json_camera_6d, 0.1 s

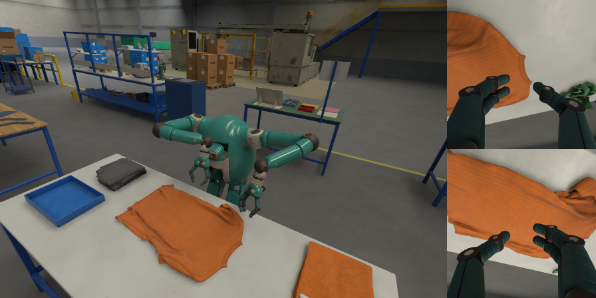R -146 186 1221, -23 97 13, 97 24 -11, 37, tips 0 -28 145, 12 27 147, -12 27 147. L 115 304 1034, -27 95 15, 60 29 -74, 38, tips 0 28 146, 12 -27 147, -12 -27 147. Base. Camera 909, 5 -89 -45
{"right": {"position": [-0.146, 0.186, 1.221], "rotation": [0.133, -0.104, 0.986, 0.965, 0.239, -0.105], "gripper": 0.037, "thumb": [0.000, -0.028, 0.145], "index": [0.012, 0.027, 0.147], "middle": [-0.012, 0.027, 0.147]}, "left": {"position": [0.115, 0.304, 1.034], "rotation": [0.750, 0.108, 0.653, 0.604, 0.293, -0.741], "gripper": 0.038, "thumb": [0.000, 0.028, 0.146], "index": [0.012, -0.027, 0.147], "middle": [-0.012, -0.027, 0.147]}, "base": [0.000, 0.000, 0.000]}

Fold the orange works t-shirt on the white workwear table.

{"right": {"position": [-0.172, 0.183, 1.238], "rotation": [0.281, -0.099, 0.955, 0.935, 0.254, -0.249], "gripper": 0.037, "thumb": [0.000, -0.028, 0.145], "index": [0.012, 0.027, 0.147], "middle": [-0.012, 0.027, 0.147]}, "left": {"position": [0.106, 0.304, 1.053], "rotation": [0.677, 0.037, 0.735, 0.695, 0.294, -0.656], "gripper": 0.036, "thumb": [0.000, 0.027, 0.146], "index": [0.012, -0.026, 0.147], "middle": [-0.012, -0.026, 0.147]}, "base": [0.000, 0.000, 0.000]}
